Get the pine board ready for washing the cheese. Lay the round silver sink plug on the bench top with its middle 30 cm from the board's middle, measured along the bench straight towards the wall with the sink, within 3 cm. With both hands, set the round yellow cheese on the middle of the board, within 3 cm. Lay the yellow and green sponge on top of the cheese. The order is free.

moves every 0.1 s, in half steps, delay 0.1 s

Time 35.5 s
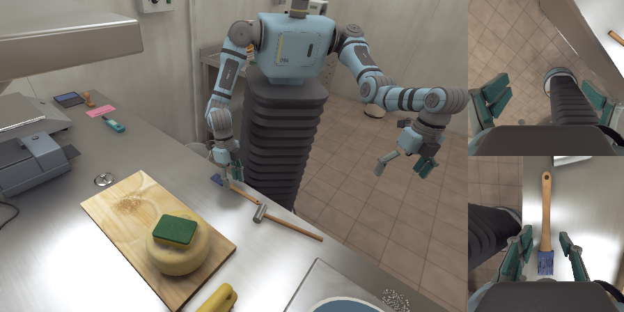C539 R508653403521597485441501420050e490619467 L626615379500600500400500491120e621575436

R500508502
hold
hold
R500498500500500500460
R500500500500500500460
R500500500500500500460
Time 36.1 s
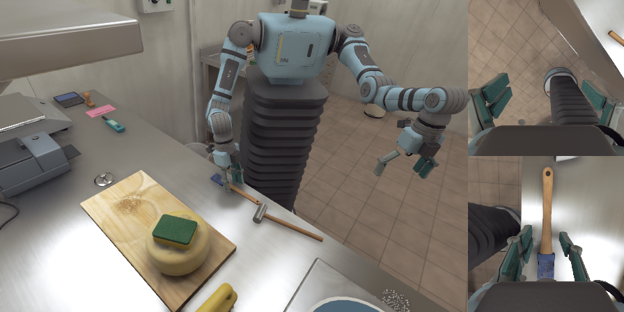C539 R508655403521597486441501419050e490620468 L626615379500600500400500491120e621575436

R500500500500500500460
hold
hold
hold
hold
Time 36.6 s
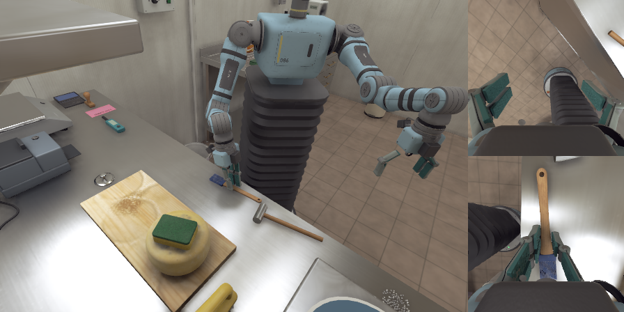C539 R508655403521597486441501419020e490620468 L626615379500600500400500491120e621575436

R494480503500498500500
R483462505500494500500
R450464518500480500500
R416476530500468500500
R396486540502462500500
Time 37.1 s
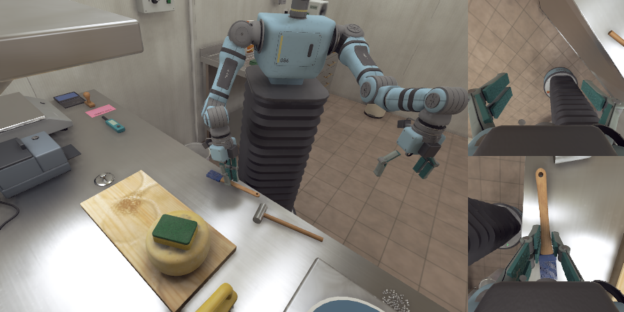C539 R503649405522597486446500416020e484617468 L626615379500600500400500491120e621575436

R389488548504458499500
R390490552504458499500
R396492550504460501500
R398492550504462501500
R394494551504462501500
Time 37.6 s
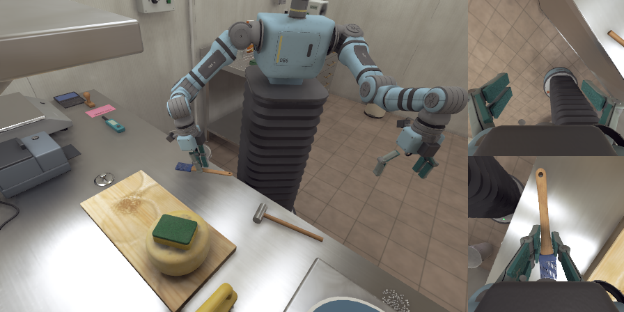C539 R476646417526597497480502402020e456602478 L625615379500600500400500491120e621575436

R393498549502464502500
R393500549500464502500
R393504549500464502500
R394508551500464502500
R398512552498466502500
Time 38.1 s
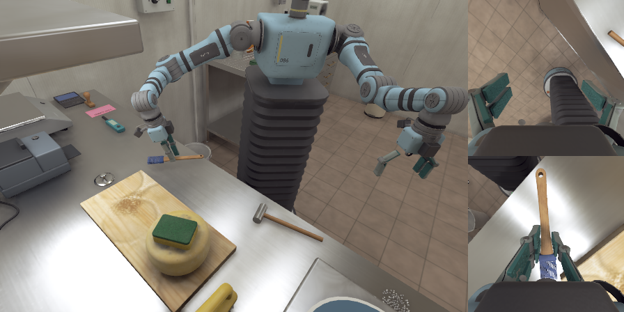C539 R447646430526596506513503401020e443584485 L626615379500600500400500491120e621575436

R404514553496468503500
R421522548496474501500
R446530537498482502500
R473532519
R493530505500496502500
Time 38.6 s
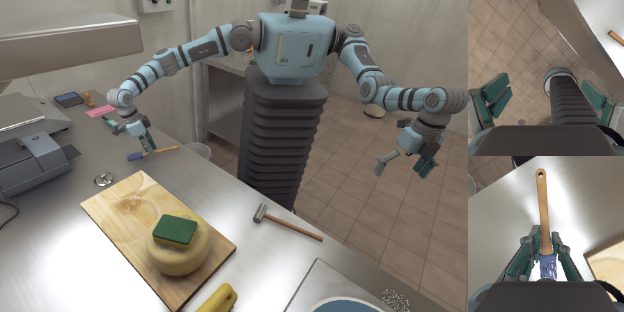C539 R426650441525596509536499407020e441580486 L626615379500600500400500491120e621575436

R502520500
R504508499500500502500
hold
hold
R502500500500500500529
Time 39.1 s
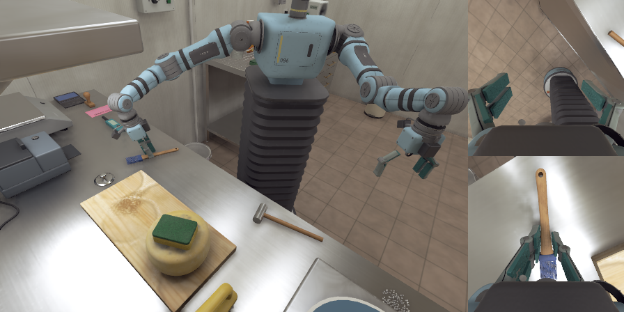C539 R424655443524597510539500408020e442583485 L626615379500600500400500491120e621575436

hold
hold
hold
hold
hold
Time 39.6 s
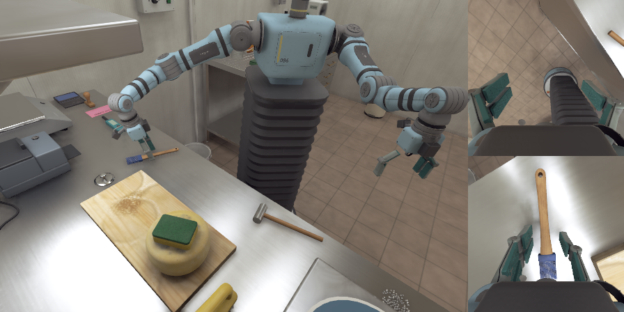C539 R424655442524597510539500408049e442583485 L626615379500600500400500491120e621575436

R500498500
R500488500
R500476500
R500462502
R500456502
R500470502
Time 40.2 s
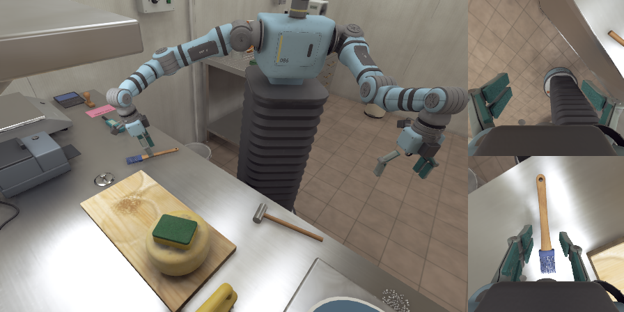C539 R424649442523597510539500408049e440579487 L626615379500600500400500491120e621575436

hold
hold
hold
R513484491500502498506
R529468480499506496500
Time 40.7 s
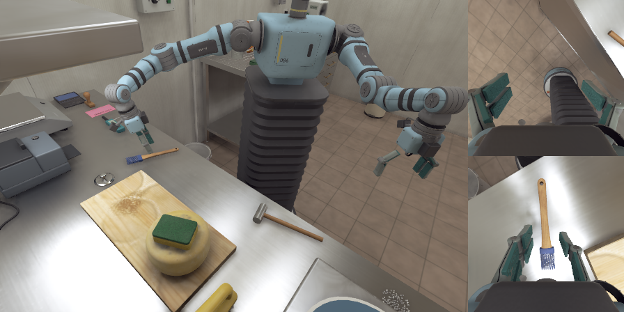C539 R424646442524597510539500408049e439575487 L626615379500600500400500491120e621575436

R554468461499510494500
R577478443498516490500
R590484428498518490500
R593488423498520490500
R593488421498520490500
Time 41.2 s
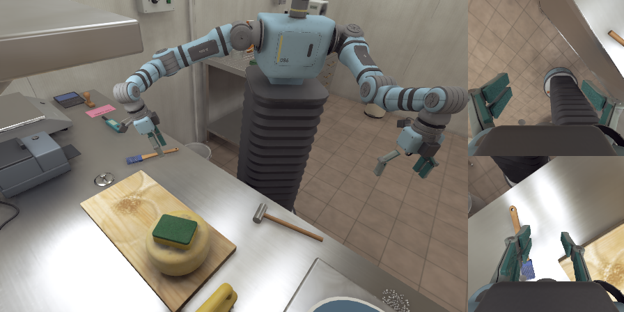C539 R441640429530595506527497404055e441579484 L626615379500600500400500491120e621575436

R593486419497520493500
R593484419497520493500
R591482422497520493500
R593482423497520493500
R593482423499520494500
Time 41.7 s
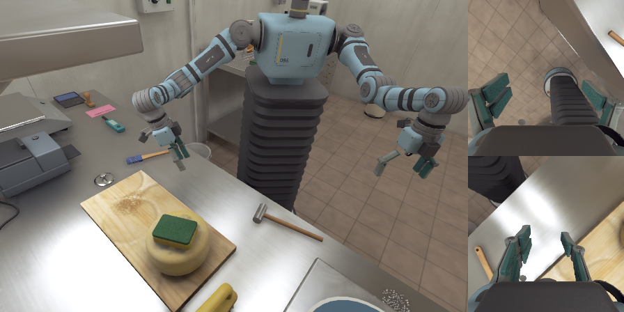C539 R466636408536593499509495401055e454594468 L626615379500600500400500491120e621576436

R592482426499520494500
R592482428501520494500
R596482427501520494500
R596480429503520495500
R597476433504520499500
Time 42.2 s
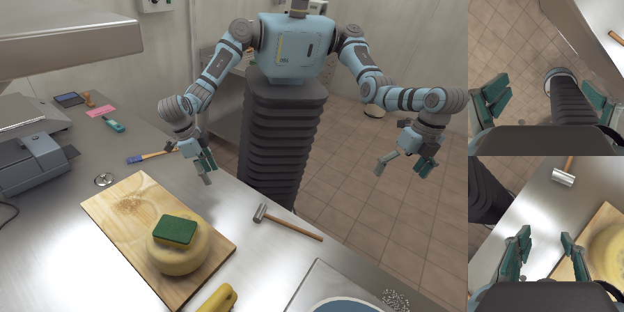C539 R490631388540591493491497400055e473598450 L626615379500600500400500491120e621576436

R599472434507520503500
R599468441508520509500
R598462449509520513500
R602454458507520517500
R600452469508520519500
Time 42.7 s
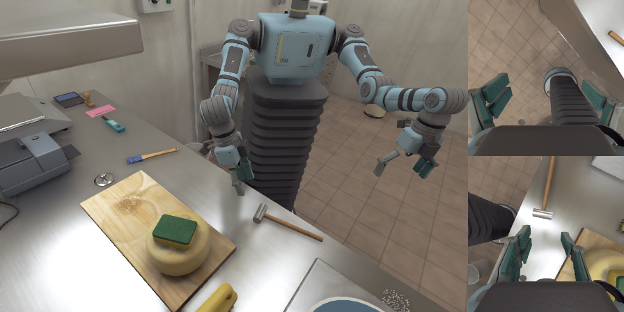C539 R516623373533594495473504404055e497589434 L626615379500600500400500491120e621576436

R598448479506518523500
R592448489505518526500
R573456496500514522500
R549468501499510516500
R525482501500506508500
